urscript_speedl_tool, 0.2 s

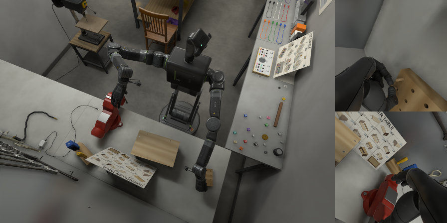R -323 1048 554, -16 99 7, -40 0 -92, 96, tips 15 -12 123, 21 105 124, 4 106 125, -13 107 121, -28 104 102. L 246 1342 15, 48 87 5, 28 -21 94, 0, tips 18 -36 106, 20 -53 107, 6 -45 66, -10 -42 59, -21 -41 53. Base. Camera 1380, -1 91 41, 100 1 0

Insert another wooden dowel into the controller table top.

speedl(in_tool([0.000, 0.000, 0.000, 0.00, 0.00, 0.00]), a=5) # right
rq_move(1) # right
set_thumb([0.000, 0.000, 0.000]) # right
set_index([0.000, 0.000, 0.000]) # right
set_middle([0.000, 0.000, 0.000]) # right
set_ring([0.000, 0.000, 0.000]) # right
set_little([0.000, 0.000, 0.000]) # right
speedl(in_tool([0.000, 0.000, 0.000, 0.00, 0.00, 0.00]), a=5) # left
rq_move(255) # left
set_thumb([0.000, 0.000, 0.000]) # left
set_index([0.000, 0.000, 0.000]) # left
set_middle([0.000, 0.005, 0.004]) # left
set_ring([0.001, 0.001, 0.006]) # left
set_little([0.000, 0.000, 0.000]) # left
set_base([0.000, 0.000, 0.00])
